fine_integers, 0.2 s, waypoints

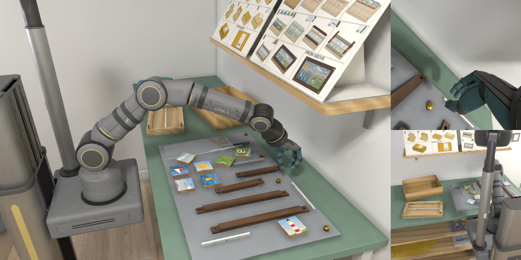R 642 -136 79, -1 0 -100, 100 -3 -1, 16, tips 13 25 104, 17 53 106, 4 54 106. Base. Camera 184 -862 631, 19 87 -45, 97 -23 -3
64185,-13587,7868,-22486,-21832,99,1626,1321,2462,10440,1747,5345,10558,368,5351,10581,0,0,0

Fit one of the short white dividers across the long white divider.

66390,-18597,5853,-22591,-21882,56,1608,1351,2558,10438,1743,5285,10544,373,5266,10576,20,-13,0
